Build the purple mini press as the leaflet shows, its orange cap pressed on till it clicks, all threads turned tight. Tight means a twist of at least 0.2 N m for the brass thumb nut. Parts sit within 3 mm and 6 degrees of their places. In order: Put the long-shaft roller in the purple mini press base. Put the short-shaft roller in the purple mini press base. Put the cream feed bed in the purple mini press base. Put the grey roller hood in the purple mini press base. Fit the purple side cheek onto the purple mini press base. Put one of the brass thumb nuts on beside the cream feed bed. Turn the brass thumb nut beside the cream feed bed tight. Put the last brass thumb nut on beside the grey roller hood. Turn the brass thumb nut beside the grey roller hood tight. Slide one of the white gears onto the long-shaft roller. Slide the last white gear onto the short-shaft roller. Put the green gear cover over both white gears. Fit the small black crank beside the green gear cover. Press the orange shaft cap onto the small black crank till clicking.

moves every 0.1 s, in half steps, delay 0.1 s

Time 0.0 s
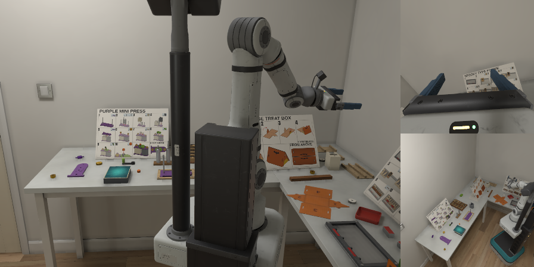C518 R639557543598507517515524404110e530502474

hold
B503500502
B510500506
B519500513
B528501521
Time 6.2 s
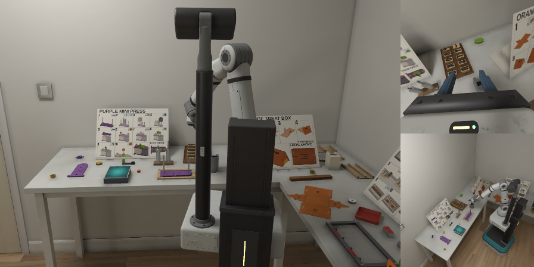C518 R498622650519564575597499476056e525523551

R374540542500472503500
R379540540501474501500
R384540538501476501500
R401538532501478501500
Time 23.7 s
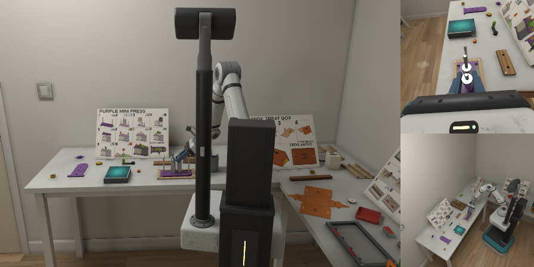C518 R470658634425565495493500600023e527541587

R501504499
R501504499
R501506499
R500508500
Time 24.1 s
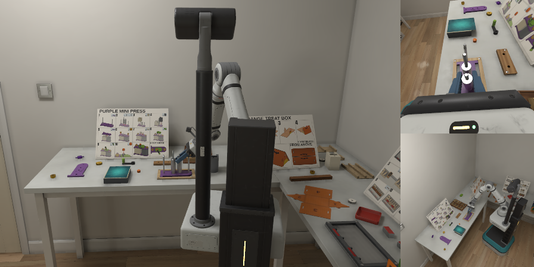C518 R470659633424565495494500600023e527542588

R500508500
hold
hold
R500498500
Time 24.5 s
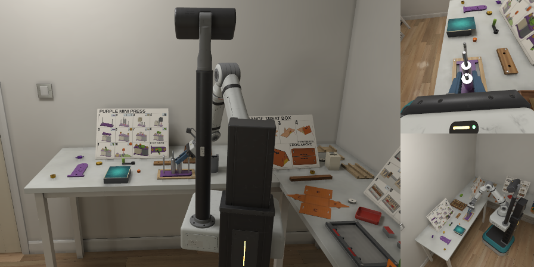C518 R470660634424565495494500600023e526542589

hold
hold
hold
R500500500500500500514
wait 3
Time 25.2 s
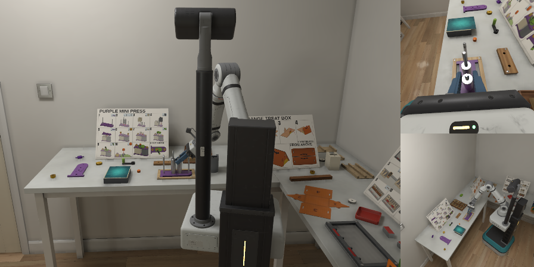C518 R470660634425565495494500600035e526542589

hold
hold
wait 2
R501482499
R504464499
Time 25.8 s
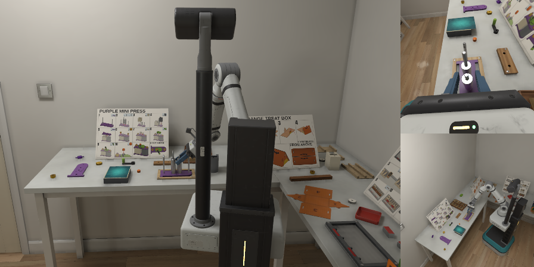C518 R470659634425565495494500600037e527541588

R523448501500504500500
R545444504500512500540
R583454510501522501540
R614468513501528501540
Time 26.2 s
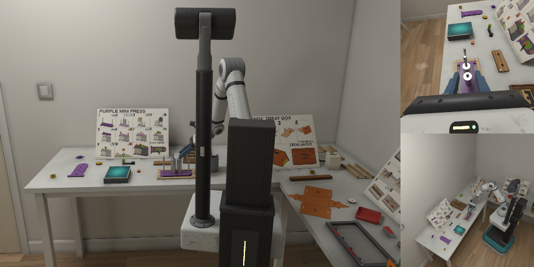C518 R480648634424565502502500600042e533534580

R631482514499532501538
R633486515500534500500
R634490514500534500500
R634492514500534500500
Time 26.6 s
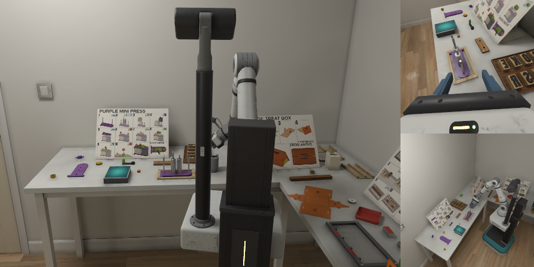C518 R507645637426564520525500597078e546530573

R637494514499534499500
R635494515499534499500
R635496512499534499500
R637496514501534499500
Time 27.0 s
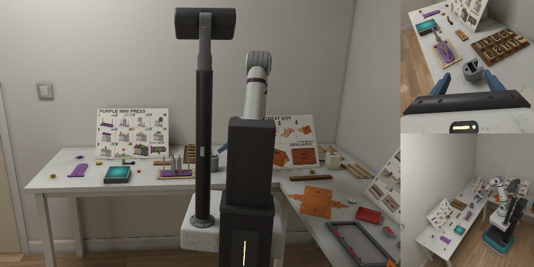C518 R535644640433565536548501588080e557529569

R637496514501534499500
R638496515499534499500
R638498515499534499500
R640498514499534499500
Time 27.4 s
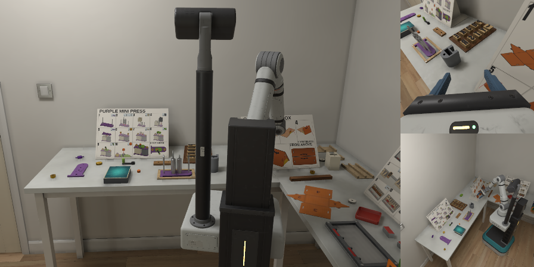C518 R567643643445565553570500572080e567529566

R640500514499532499500
R638502515499532499500
R638502515500532497500
R640502514500530497500
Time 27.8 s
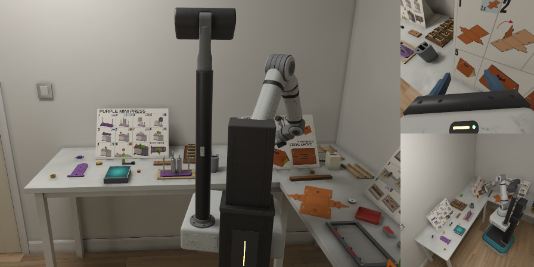C518 R592643646457565562582500557080e577532565

R641502515499530499500
R640504517499530499500
R638504515499530499500
R640504514499532499500
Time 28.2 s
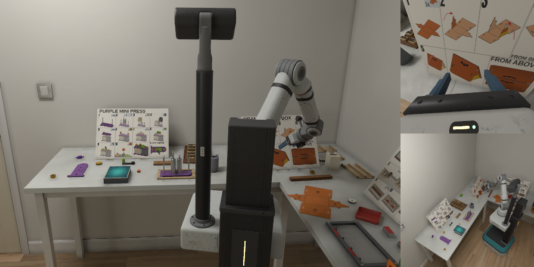C518 R620643648471566569592500538080e588538565

R641504515499532499500
R641504515499530499500
R640504514499530499500
R638506513499530499500
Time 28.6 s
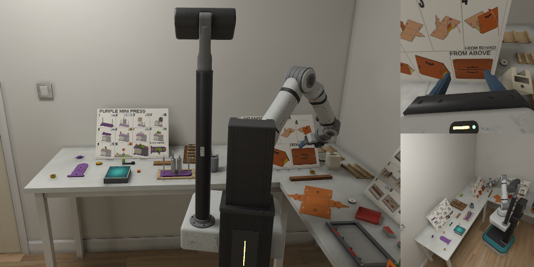C518 R649644651487567573598500518080e599545567

R631508514499530499500
R620512513497526500500
R599514511499522499500
R576518508499518499500
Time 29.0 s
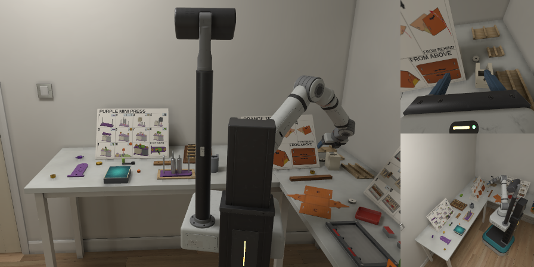C518 R674646653500568573600500500080e608555569

R547518506499512499500
R524518502
R510510502
R503504500
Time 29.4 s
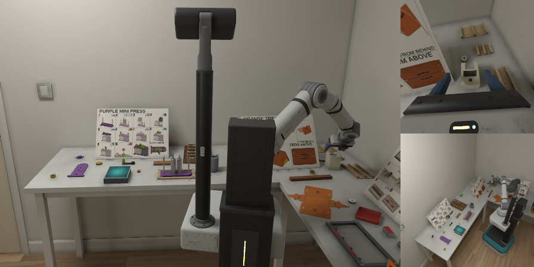C518 R680649654504569572600500494080e611559570

hold
hold
hold
R503508506500502500500
R505516511
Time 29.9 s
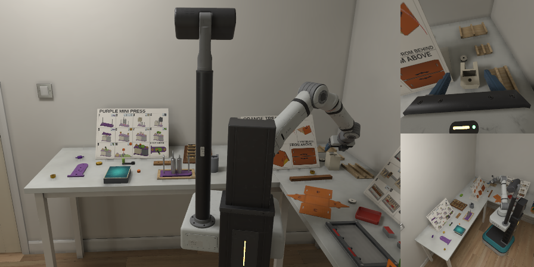C518 R681650654505569572600500494080e611559570

R507530519500502500500
R507540519
R507542516500502500500
R504534510
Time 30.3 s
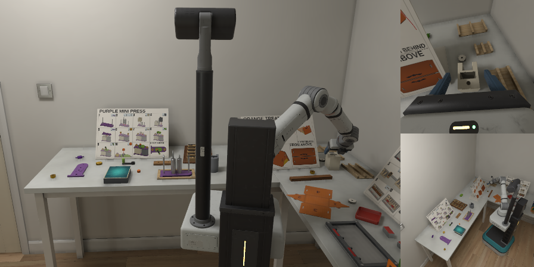C518 R682657658505569572600500493080e614565573

R501522507
R500512503
hold
R500500500
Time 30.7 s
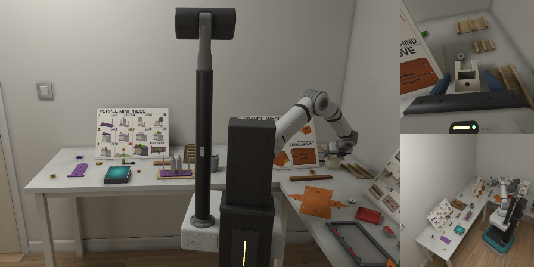C518 R682661659506569572600500492080e615567574

R500500500500500500460
R500500500500500500460
R500500500500500500460
R500500500500500500460
R500500500500500500460
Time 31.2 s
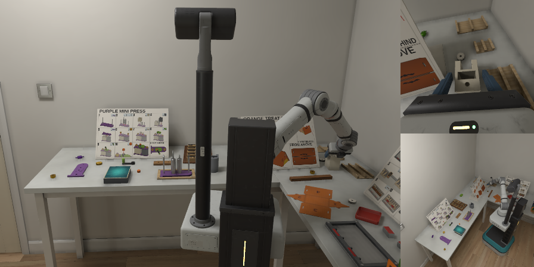C518 R682661659506569572600500492062e615567574

R500498500500500500460
R500498500500500500490
R500498500500500500490
R499498499500500500490
hold
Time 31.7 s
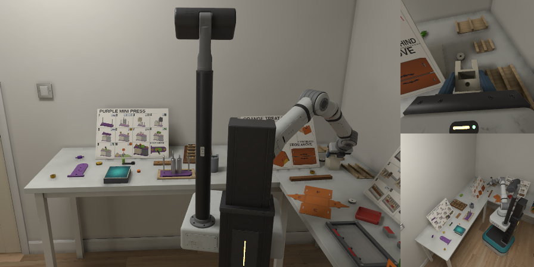C518 R682661659506569572600500492054e615567574

hold
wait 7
R497480497
R492462491503504500500
R475444479503510500500
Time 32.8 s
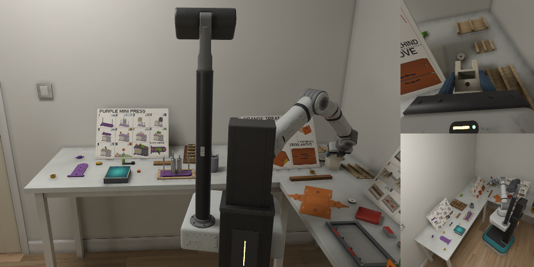C518 R682657658506568573600500491054e613564573

R456438468503516500500
R432432463500528500500
R412432462497540500500
R399438472494548503500
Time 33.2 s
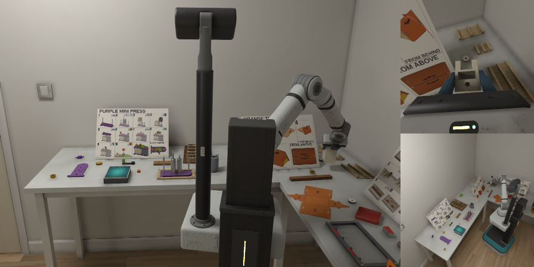C518 R669644651521568570596500472054e598545567

R393444480491552505500
R390450488491552505500
R384452491493548504500
R380458492499544501500
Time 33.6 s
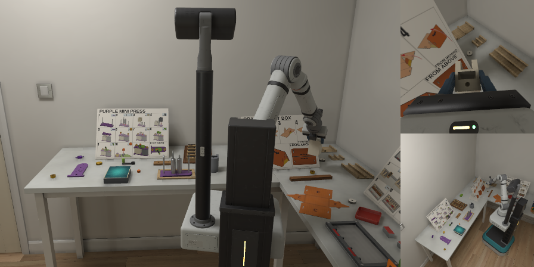C518 R646633648542572555580500440054e575530562

R380462489501542499500
R379464488503538497500
R377466486504534496500
R379470485504530496500
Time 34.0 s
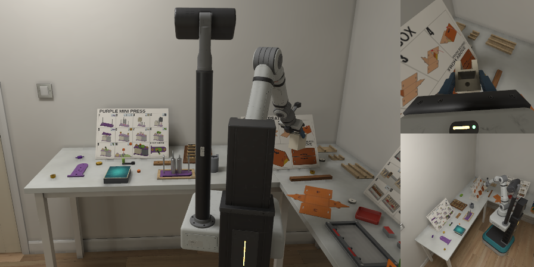C518 R621625645557570543561500420054e557524556

R377474486504526496500
R374476486503524494500
R374480486503522494500
R373482488502520496500
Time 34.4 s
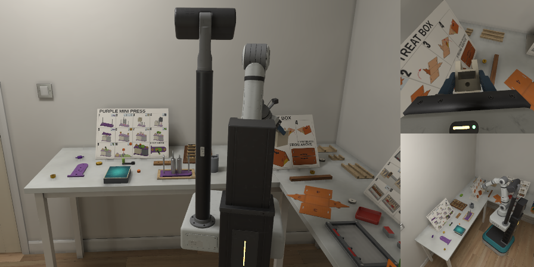C518 R596620642567566534545500411054e547521551

R373484488503520497500
R372486489503518497500
R371488492501516499500
R370490493499514499500
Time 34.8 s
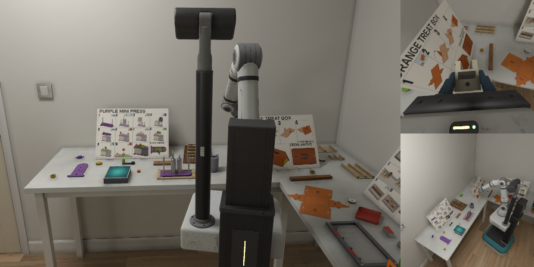C518 R566617638573564525532500405054e539521551

R370492493500514500500
R369496495500514500500
R369496495500512500500
R367498496500510500500
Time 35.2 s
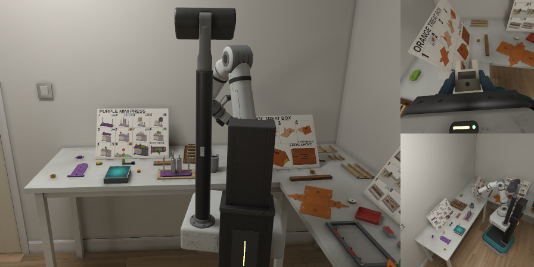C518 R543616637575564518524500403054e529524556

R367498496501510501500
R367500496500510503500
R367500496500510503500
R367502496500510503500
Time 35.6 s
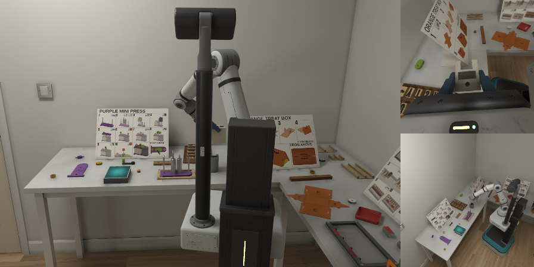C518 R516615635575565513517500402054e517529562

R367504496500510503500
R368506498500508503500
R368508498500508503500
R374510498500508503500
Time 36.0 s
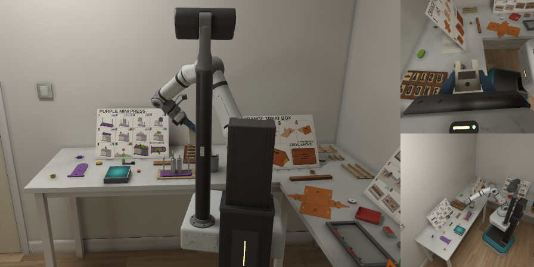C518 R489616634574566508511500401054e503537568

R384512499500506503500
R407514500501504501500
R428514499501504501500
R452516501
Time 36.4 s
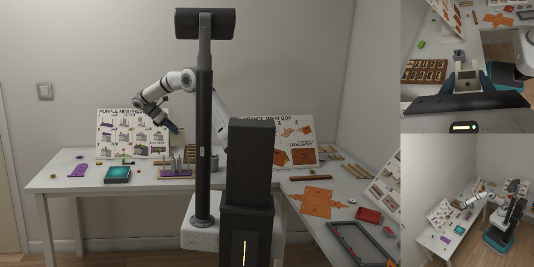C518 R469619633574567505507500400054e491546572

R472514502501502501500
hold
R497502500
hold
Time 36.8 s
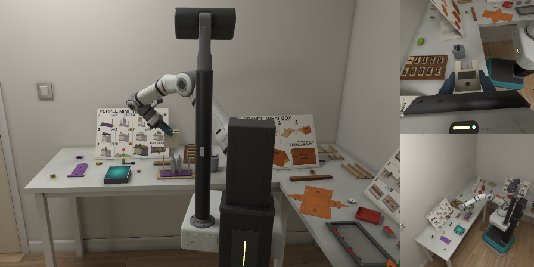C518 R465621633573568505506500400054e488549573

hold
hold
R492506500
R483516499500498500500
R476532498
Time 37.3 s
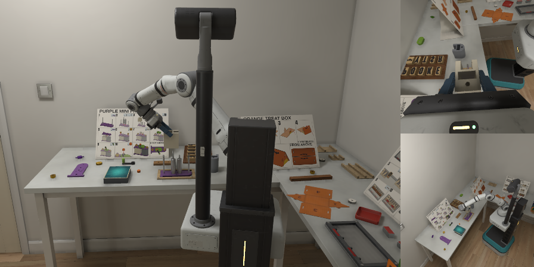C518 R464623633573568505507500400054e487550573

R477540499
R484538498
R493528498
R499514499
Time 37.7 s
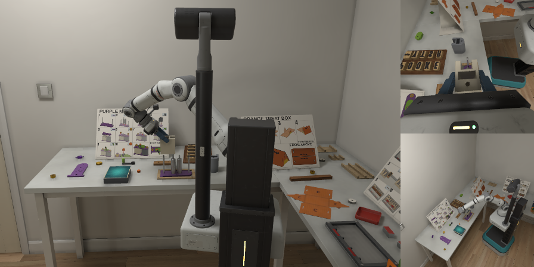C518 R460630633574568505507500400054e483555575

R500506500
hold
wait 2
R500502500
R500506500
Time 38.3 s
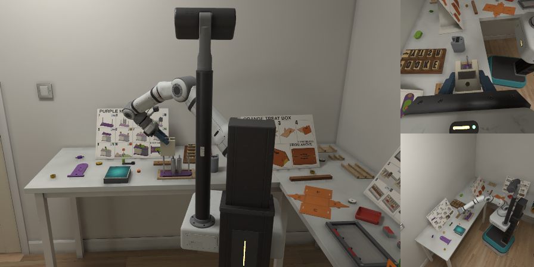C518 R460631633573568505507500400054e483555575

R500508500
R500510500
R500510500
R500510500
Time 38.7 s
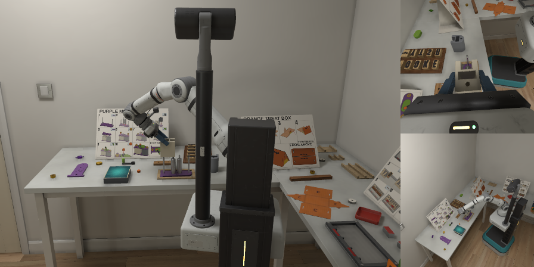C518 R460633633573568505507500400054e483556575

R499510499
R500510497
R501510499
R500508500
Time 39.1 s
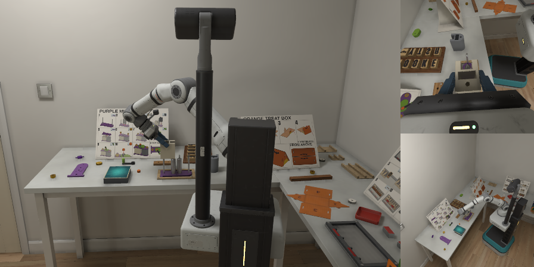C518 R460636633573568505507500400054e482556576

R500512500
R499500501
R500492500
hold
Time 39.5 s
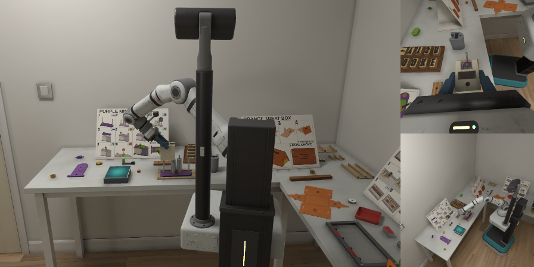C518 R460636633574567505507500400054e482557576

hold
hold
hold
hold
R501500501
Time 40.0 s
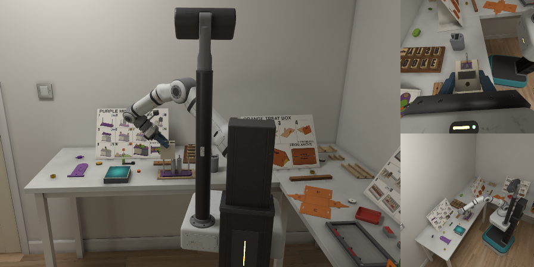C518 R460636633573568505507500400054e482556576

R503502500
R501502501
R499500501
R497498500
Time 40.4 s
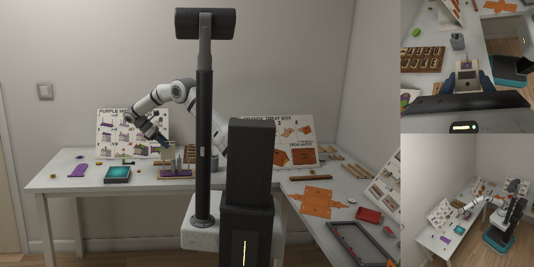C518 R461636633573568505507500400054e482557576

R497498497
hold
R500498497
R501498499
